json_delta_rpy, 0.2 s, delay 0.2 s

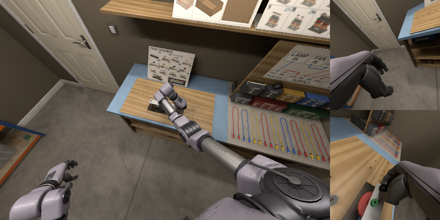R 531 -342 125, 0 0 -100, -73 -69 0, 17, tips 14 30 124, 22 63 125, 5 61 124, -12 43 56, -28 40 51. L 441 390 207, 0 0 -100, -100 0 0, 44, tips 15 -18 124, 23 -76 126, 5 -76 125, -13 -76 122, -34 -77 109. Base. Head -29 62. Camera 216 -31 871, 41 -23 -88, -49 -87 0

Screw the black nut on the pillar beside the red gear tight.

{"right": {"position": {"x": 0.0, "y": -0.2, "z": 5.2}, "rotation": {"roll": 0.1, "pitch": 0.0, "yaw": 2.3}, "grip": 0.20, "thumb": {"thumb_x": -1.0, "thumb_y": -5.1, "thumb_z": 1.0}, "index": {"index_x": 0.0, "index_y": 3.0, "index_z": 1.0}, "middle": {"middle_x": 0.0, "middle_y": 2.0, "middle_z": 1.0}}}
